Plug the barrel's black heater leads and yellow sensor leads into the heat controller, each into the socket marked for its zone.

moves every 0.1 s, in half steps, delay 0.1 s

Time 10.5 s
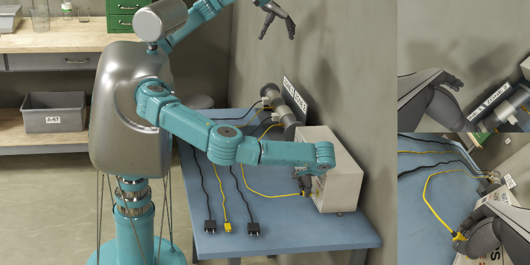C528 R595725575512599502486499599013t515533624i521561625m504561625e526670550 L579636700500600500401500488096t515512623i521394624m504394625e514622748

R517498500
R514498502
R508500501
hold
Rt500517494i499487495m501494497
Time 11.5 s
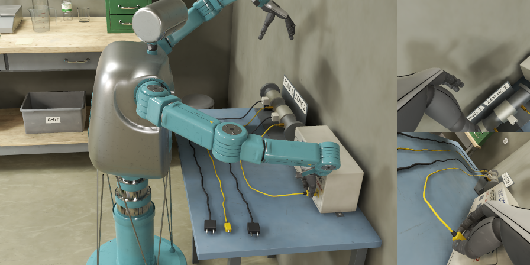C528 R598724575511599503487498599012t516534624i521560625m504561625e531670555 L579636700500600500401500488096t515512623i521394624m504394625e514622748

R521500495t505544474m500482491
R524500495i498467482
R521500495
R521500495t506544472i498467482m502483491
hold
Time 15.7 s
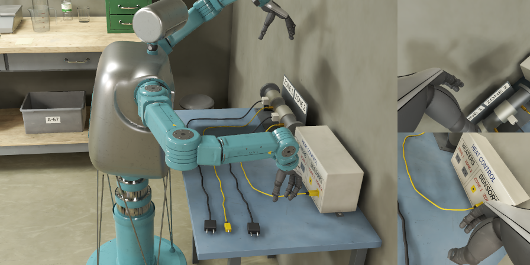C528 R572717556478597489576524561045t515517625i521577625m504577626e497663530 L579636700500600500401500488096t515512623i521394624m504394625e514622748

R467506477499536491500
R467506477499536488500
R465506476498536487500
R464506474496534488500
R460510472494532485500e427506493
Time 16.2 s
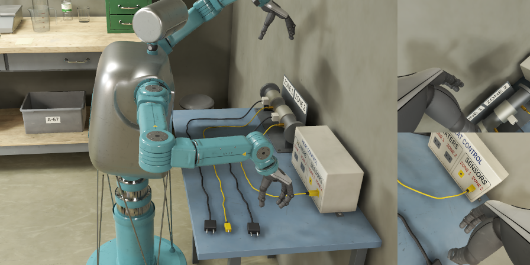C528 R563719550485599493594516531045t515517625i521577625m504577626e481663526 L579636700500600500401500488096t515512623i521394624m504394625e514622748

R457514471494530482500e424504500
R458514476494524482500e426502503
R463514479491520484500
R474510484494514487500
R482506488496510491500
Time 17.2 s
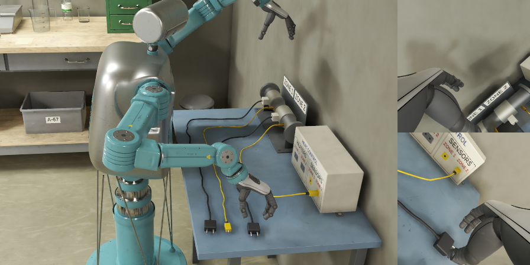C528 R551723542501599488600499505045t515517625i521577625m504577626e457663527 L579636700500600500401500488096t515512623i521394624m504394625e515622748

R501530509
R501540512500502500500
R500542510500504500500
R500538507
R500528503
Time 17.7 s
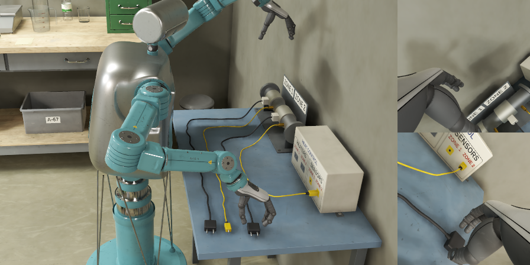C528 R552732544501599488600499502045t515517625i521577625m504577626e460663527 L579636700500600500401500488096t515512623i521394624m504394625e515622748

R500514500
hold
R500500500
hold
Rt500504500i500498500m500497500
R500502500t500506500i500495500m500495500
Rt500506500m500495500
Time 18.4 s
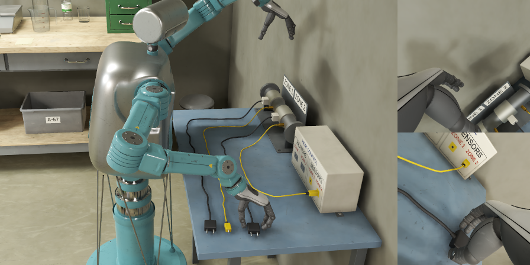C528 R551734544501599488600499502042t515519625i521576625m504575625e461664527 L579636700500600500401500488096t515512623i521394624m504394625e515622748

R502502499t500506500i500495500m500495500
Rt500505500i500496500m500495500
Rt500500499i500495500m500500499
Rt500511497i500495499m500497499
Rt501523494i500489497m500493498
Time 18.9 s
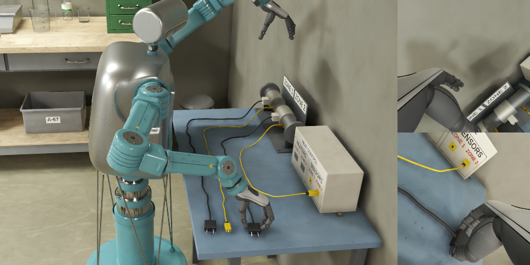C528 R552735544501599488600499502034t515522625i521571626m504571626e462664527 L579636700500600500401500488096t515512623i521394624m504394625e515622748

R500498500t503531490i499484495m500490497
R502488503503496505500t503529490i499483495
R506474508506494513500i499482495m500489496
R510460510508490519500
R513450515511486522500
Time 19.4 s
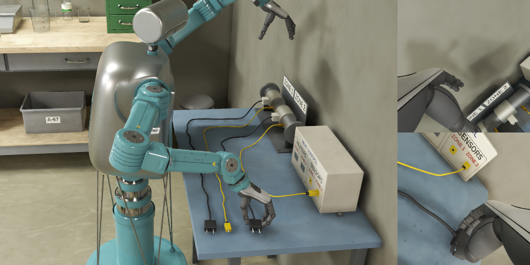C528 R552731545495599491600505505030t515526624i521570625m504571625e463663526 L579636700500600500401500488096t515512623i521394624m504394625e515622748

R515450528512480523500
R519458540511474522500
R522474551507468517500
R523488557503464510500
R522494558500464507500
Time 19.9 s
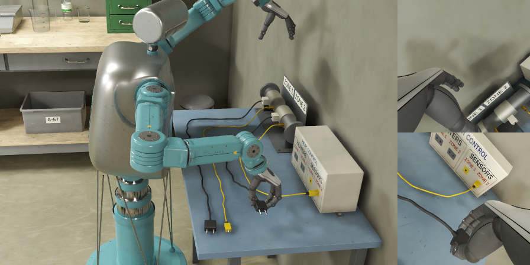C528 R556721555479598495593522530030t515526624i521570625m504571625e475663526 L579636700500600500401500488096t515512623i521394624m504394625e515622748

R522496558502464506500
R523498560503462505500
R522498558502462503500
R522496558503464500500e553496512
R521496557503464498500e546492514
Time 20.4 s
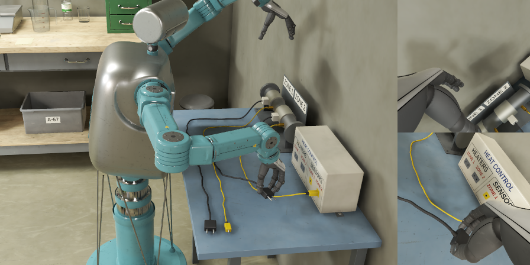C528 R562720571477597489576525560030t515526624i521570625m504571625e491664528 L579636700500600500401500488096t515512623i521394624m504394625e515622748

R519496555505462494500
R518498553505464494500
R518498553507464493500
R517496552506464491500
R516496550506466488500
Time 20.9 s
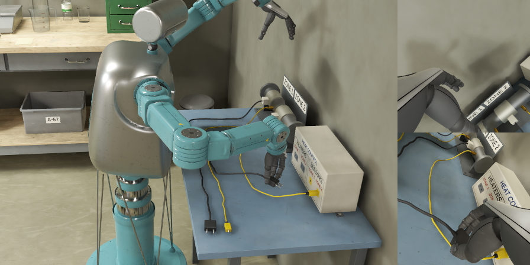C528 R568719586487598487552518583030t515526624i521570625m504571625e502663532 L579636700500600500401500488096t515512623i521394624m504394625e514622748

R516496550507466490500
R516496550507464490500
R516498547507464490500
R516496547507466490500
R518496549507466490500
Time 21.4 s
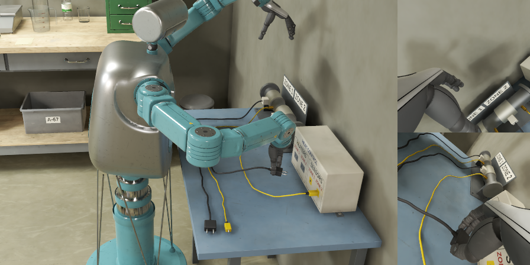C528 R573718599500600491523508597030t515526624i521570625m504571625e511664537 L579636700500600500401500488096t515512623i521394624m504394625e514622748

R518500549507464490500e540500528
R522504545507466490500
R536516536506470491500
R543530526505476494500
R540532515505484497500
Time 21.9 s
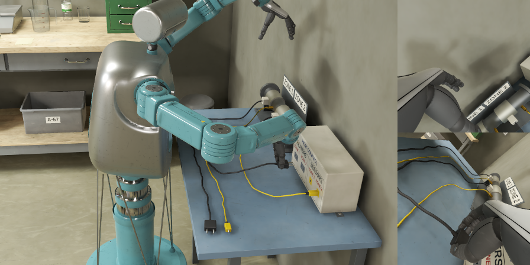C528 R580720611510599499493502600030t515526624i521570625m504571625e522666545 L579636700500600500401500488096t515512623i521394624m504394625e514622748

R532526507505490497500
R517514503
hold
hold
hold
R508500497498498501500
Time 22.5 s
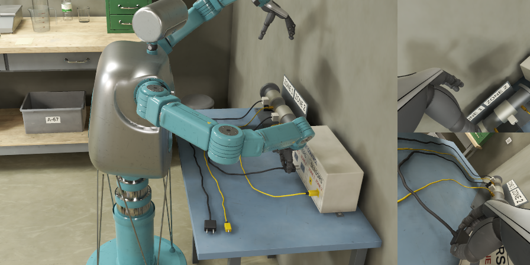C528 R586725613512599503487499599030t515526624i521570625m504571625e527670550 L579636700500600500401500488096t515512623i521394624m504394625e514622748

R518498497500496503500
R520498500
R516500501
R516500501
R516500501
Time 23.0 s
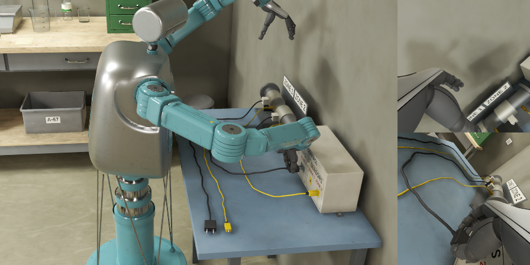C528 R589725613511599503485499599030t515526624i521570625m504571625e530670554 L579636700500600500401500488096t515512623i521394624m504394625e514622748

hold
Rt500527491i499481494
R507500500499502498500
hold
hold
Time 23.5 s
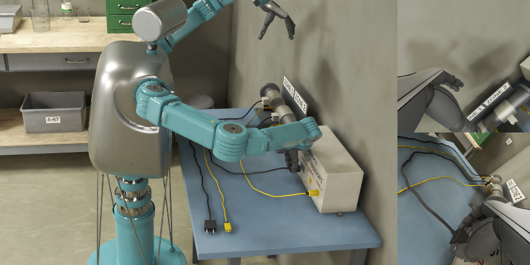C528 R590725613510599502485499599030t517526624i521570625m504571625e531670555 L579636700500600500401500488096t515512623i521394624m504394625e514622748

R513500498t500533488i499477493m500487496
R519500496t503545478i499468487m500482494
R521500495t503547476i499467486m501481493
R521500495t504548475i498466485
R523500494m500480493
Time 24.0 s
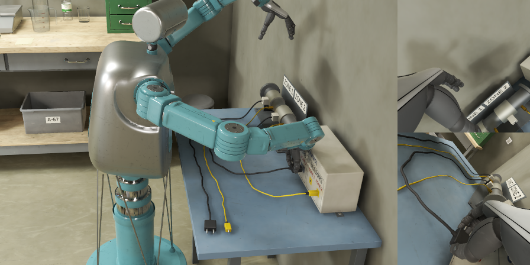C528 R592725613510599502485499599029t516526624i523570625m504570625e532671556 L579636700500600500401500488096t515512623i521394624m504394625e514622748

R525500494
R530500494t505548473i496467486
R533500491
hold
R523500491
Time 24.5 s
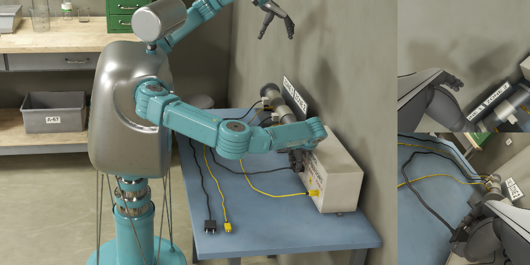C528 R594724613510600503484499599029t518528624i522571625m505572626e534671559 L578636700500600500401500488096t515512623i521394624m504394625e514622748

hold
hold
R514500492
R505500494
R499500496
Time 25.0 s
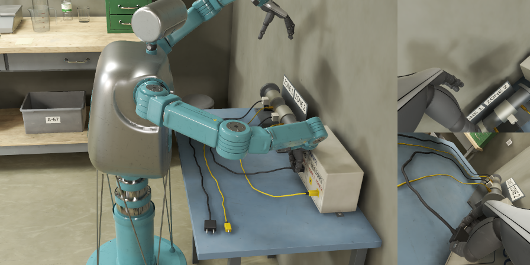C528 R594724613510599503483499599029t519528624i521572625m505572626e534671559 L579636700500600500401500488096t515512623i521394624m504394625e514622748

R494500499e494490487
hold
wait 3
Rt504537483i500473491m501484494
Rt501514496i500491498m500494498
R502500499t500499500i500501500m500501500
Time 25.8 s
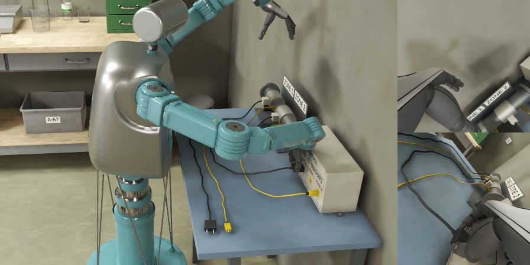C528 R593724613511599503485499599030t516527624i520572625m504572626e532670557 L579636700500600500401500488096t515512623i521394624m504394625e514622748

Rt500499500i500501500m500501500
Rt500499500i500501500m500501500
R499498498t500499500i500501500m500502500
R493482497t500494500i500505500m500505500
R485464496t500491500i500507500m500506499
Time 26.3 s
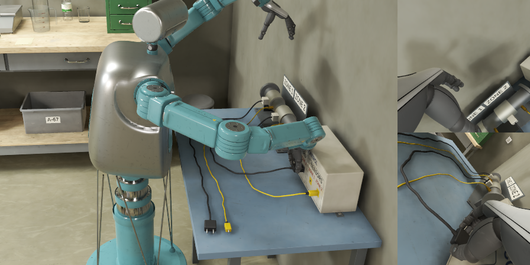C528 R593724613511599502485499599035t516525624i520575626m504575626e532670557 L579636700500600500401500488096t515512623i521394624m504394625e514622748

R475450489498506501500t499494500i501505500m500503499
R465450478496514505500i501500500m500498500
R460470465494524509500i501497500
R460492455493530510500i500495500
R461504452493534510500i500497500
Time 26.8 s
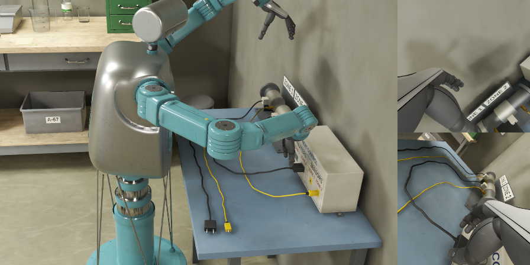C528 R585714606507600497499503600045t515517624i521578626m504577626e526665548 L579636700500600500401500488096t515512623i521394624m504394625e514622748

R461504452493534510500
R461504452491534511500
R461506449491534511500
R461506449491534511500
R462506451491534511500
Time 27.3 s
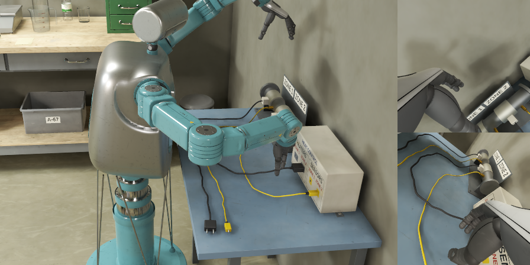C528 R574715593495599489530512595044t515517624i521576626m504577626e513663538 L579636700500600500401500488096t515512623i521394624m504394625e514622748

R462504451493534510500
R461504449493536510500
R460506447493536507500
R457506447493536507500
R456506445493536505500
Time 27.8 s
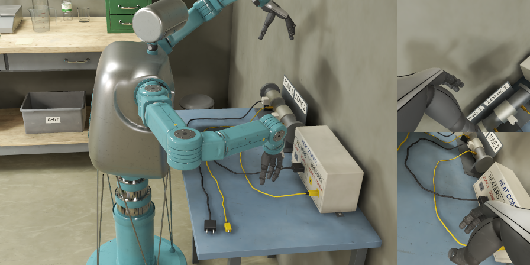C528 R564716580484598486555521581044t515517624i521576626m504577626e498663531 L579636700500600500401500488096t515512623i521394624m504394625e514622748

R455506444496536501500
R455506444496536498500
R454506442498534497500
R454504442500534493500e411504492
R455504444499534488500e403510498
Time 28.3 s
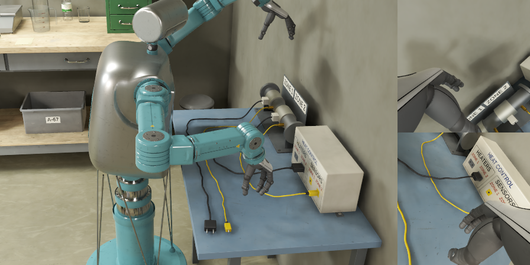C528 R550718563479597490580523555044t515517624i521576626m504577626e478663526 L579636700500600500401500488096t515512623i521394624m504394625e514622748

R455506446498534487500
R455508446497532485500
R456510448496530483500
R459514453494526482500
R465514461494522482500
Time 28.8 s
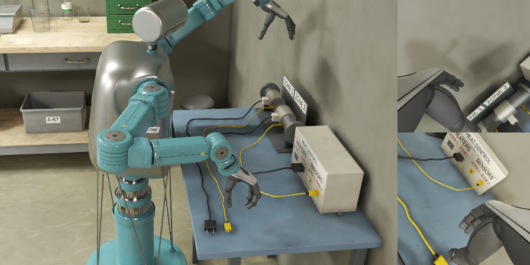C528 R539720549491599492596511527044t515517624i521576626m504577626e453664528 L579636700500600500401500488096t515512623i521394624m504394625e514622748

R471512469494518482500
R477510477495514486500
R484508484496510491500e467512516
R493504493
hold
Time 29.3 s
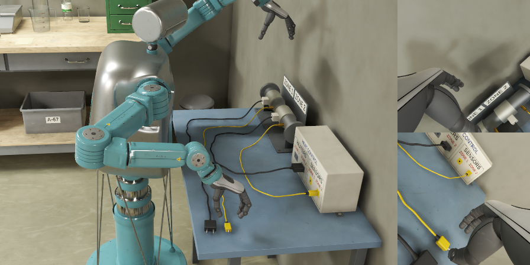C528 R533723542502599488599500514044t515517624i521576626m504577626e437666534 L579636700500600500401500488096t515512623i521394624m504394625e514622748

hold
R501514504500502500500i500499500m500499500
R501530509500504500500t501511499i500492499m501495499
R501540512t500502501i500497500m500497500
R500544510500502500500t500507499i500494499m500496499
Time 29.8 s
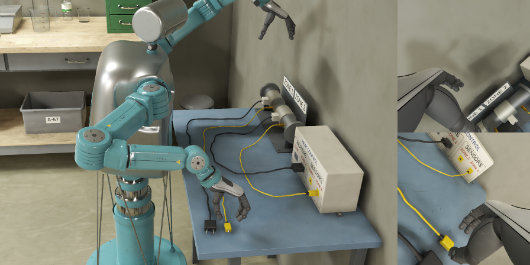C528 R533727543502599488599499512036t516522624i521572625m504574625e437666534 L579636700500600500401500488096t515512623i521394624m504394625e514622748

R499538506t499498500i500502500m500499500
R500528503i500502500m500501500e504512499
R500516500m500501500e503510500
R500504500
hold
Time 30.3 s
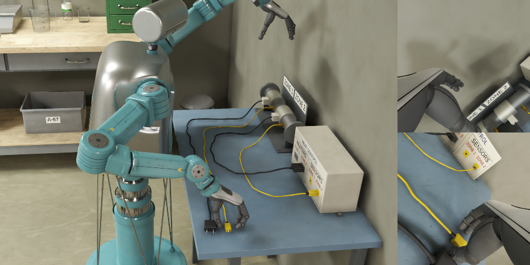C528 R533735544502599488599499511037t515521624i521573625m504573625e439669534 L579636700500600500401500488096t515512623i521394624m504394625e514622748

hold
R500502500t500502500i500498500m500498500
Rt500504500i500496500m500495500
Rt500504500i500496500
Rt500504500i500496500m500495500
Rt500503500i500496500m500495500
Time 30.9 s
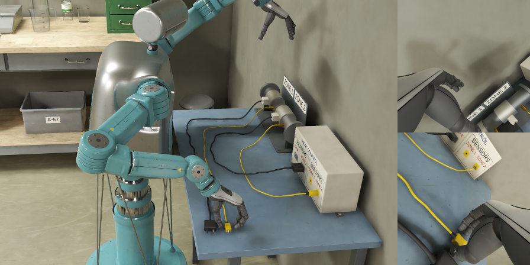C528 R532735545502599488599499511031t515524624i521570625m504570625e439669534 L579636700500600500401500488096t515512623i521394624m504394625e514622748

Rt500503500i500496500m500495500
Rt500503500i500496500m500495500
Rt500503500i500496500m500495500
Rt500503500i500496500m500495500
R500498500t500504500i500496500m500495500
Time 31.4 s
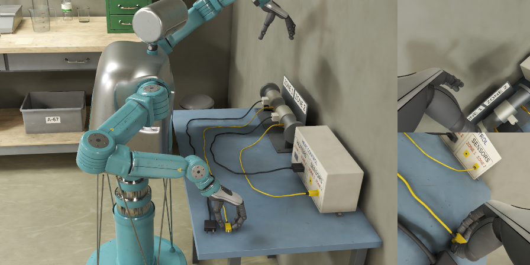C528 R532735545502599488599499511019t515529624i521563625m504561625e439669534 L579636700500600500401500488096t515512623i521394624m504394625e514622748

R504488502502498506500t500499500i500495500m500501500
R508476504504496512500i500495500m500501500
R513462505507492517500t500508498i500497499m500497499
R517452510511488522500t501517496i500494497m500493498
R526452519510482525500t502522493i499490495m500492497
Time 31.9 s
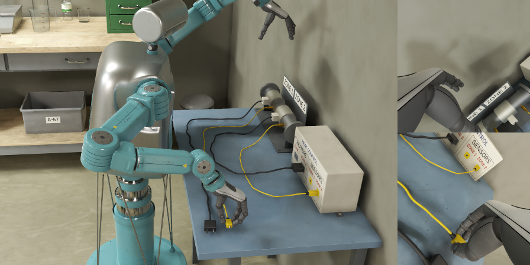C528 R534730545495599491599506515016t515528624i521559626m504559625e443666531 L579636700500600500401500488096t515512623i521394624m504394625e514622748

R534458527509476523500
R542472534506470518500i499488496m501492497
R544486537501466512500t502519494
R543494540500464507500
R545496542502464506500
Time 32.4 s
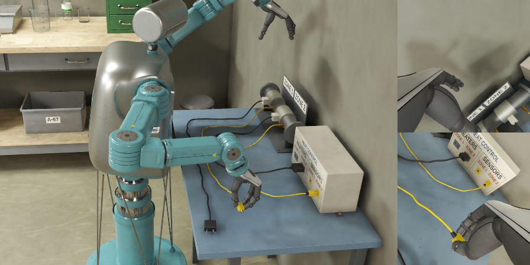C528 R541721552479598494591522535013t515532624i521560625m504559626e463663526 L579636700500600500401500488096t515512623i521394624m504394625e514622748

R545496542502464503500
R545496542501464502500
R543496540503466500500
R543496540503466498500
R542496539504464495500
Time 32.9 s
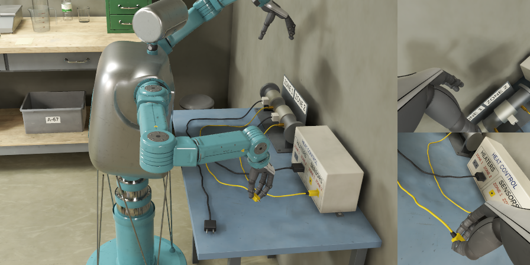C528 R554720564479597488571524566013t516531624i521559625m504559626e483663527 L579636700500600500401500488096t515512623i521394624m504394625e514622748

R539496538505464494500
R538496537506466491500
R537496535506466491500
R536498533507466490500e542494514
R536498533507466490500
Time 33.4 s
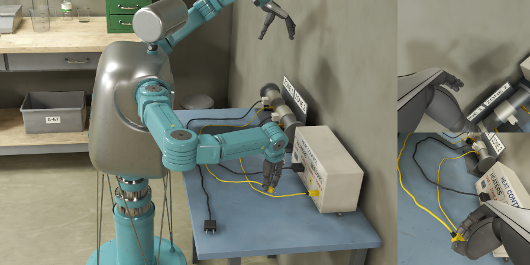C528 R566719574489598486547517587013t516531624i521559625m504559626e497663530 L579636700500600500401500488096t515512623i521394624m504394625e514622748

R536496533506468488500
R534498534507468490500
R536496533507466490500
R538496532507466490500
R538500532507466490500
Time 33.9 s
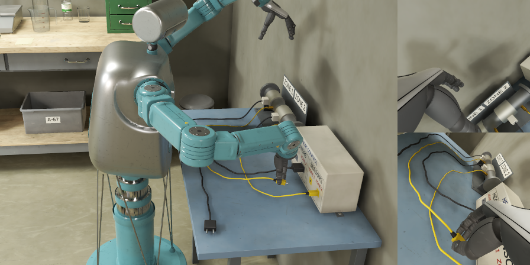C528 R575718583501600491522508597013t516531624i521559625m504559626e509663535 L579636700500600500401500488096t515512623i521394624m504394625e514622748

R542506531506468491500t501519494m500491496
R547518525506472491500
R552530517507478493500
R543532509505484497500
R531524505503490498500
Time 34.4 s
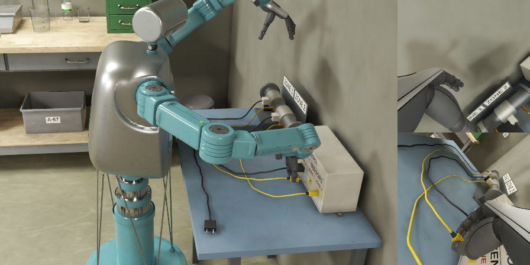C528 R588721591511599501491500600013t516531624i521559625m503558626e522666545 L579636700500600500401500488096t515512623i521394624m504394625e514622748

R515512504
R506504501
hold
hold
R500500500499498498500
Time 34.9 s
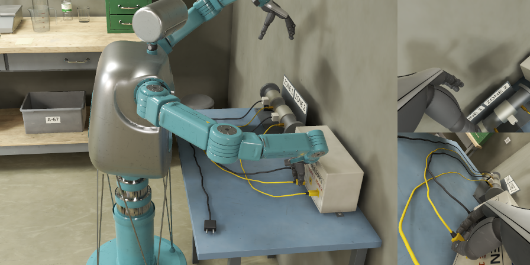C528 R592725592512599503487499599013t516531624i521559625m503558626e526669549 L579636700500600500401500488096t515512623i521394624m504394625e514622748

R503500500500496500500
R506500501500494500500
R504500502500492500500
R504498502502494499500
R503498500503494500500
